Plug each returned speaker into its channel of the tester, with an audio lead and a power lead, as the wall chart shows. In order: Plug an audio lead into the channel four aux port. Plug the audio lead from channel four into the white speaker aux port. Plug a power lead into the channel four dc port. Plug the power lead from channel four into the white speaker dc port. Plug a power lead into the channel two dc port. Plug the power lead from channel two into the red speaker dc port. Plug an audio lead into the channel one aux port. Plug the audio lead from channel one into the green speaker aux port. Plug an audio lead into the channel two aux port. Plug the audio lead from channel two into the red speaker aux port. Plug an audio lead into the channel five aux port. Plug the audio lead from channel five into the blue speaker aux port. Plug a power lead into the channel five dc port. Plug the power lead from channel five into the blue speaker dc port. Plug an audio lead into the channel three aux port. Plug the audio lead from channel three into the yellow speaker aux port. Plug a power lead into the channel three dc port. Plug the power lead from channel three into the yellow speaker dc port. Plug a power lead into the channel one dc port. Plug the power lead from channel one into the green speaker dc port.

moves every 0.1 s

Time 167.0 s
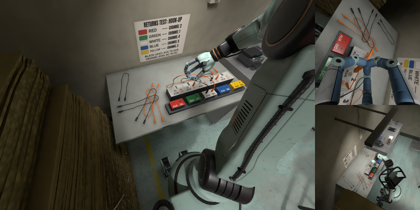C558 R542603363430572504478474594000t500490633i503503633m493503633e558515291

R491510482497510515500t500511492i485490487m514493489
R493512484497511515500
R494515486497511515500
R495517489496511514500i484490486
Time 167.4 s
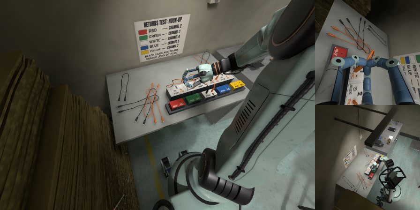C558 R538608356417555514500475597000t500489633i503503634m493503633e561516291

R496519492495512513500i484490485m514493488
R498521494496513512500t500512491i483489484m515492487
R498521495496513512500
R498521495496513511500t500513490i482489483m516492486
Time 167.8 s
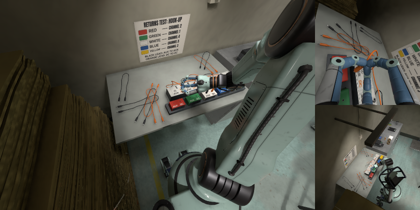C558 R537615354413541526520481596000t500489633i503503634m493503633e565519297

R498521495496513509500i482488482
R499519497496512507500t500514490i481488482m517491485
R499518498497510506500t500514489i481488481m517491484
R499519499498506503500m518491484
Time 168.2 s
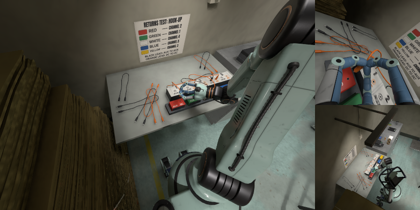C558 R536623353414531540539491592000t500490633i503503634m493503633e570525304

R499518499i480487480m518490483
R500512499500500500500
R500504500
hold
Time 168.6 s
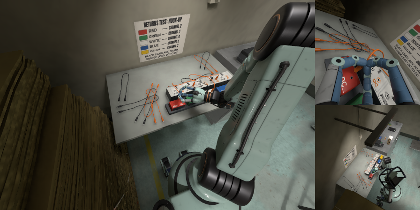C558 R536629353415530542542492590000t500490633i503503634m493503633e572528307

Rt500511492i484490486m514493488
R501501500
R503503499
R506506499
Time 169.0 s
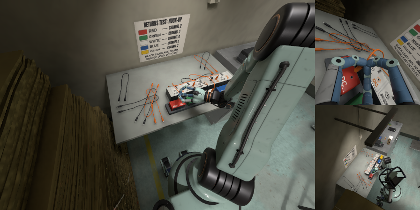C558 R537629353415530542542492590000t500489633i503503634m493503633e572529308

R507508499i484489485
R506508499t500512491i483489484m515492487
R503508500
R500507501t500513490i482489483m516492486
